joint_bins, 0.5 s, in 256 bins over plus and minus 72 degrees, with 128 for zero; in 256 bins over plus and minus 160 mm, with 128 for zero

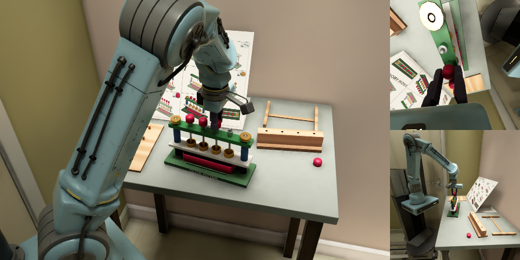R joints 22 26 43 112 -39 60 -96, 493 85 164, -1 0 -100, -92 -39 1, 22. Torso joints 524. Base. Camera -27 -457 736, 50 60 -62, 75 -66 -3

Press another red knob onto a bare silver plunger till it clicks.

127 129 127 129 127 126 129 35 128 128 128 128
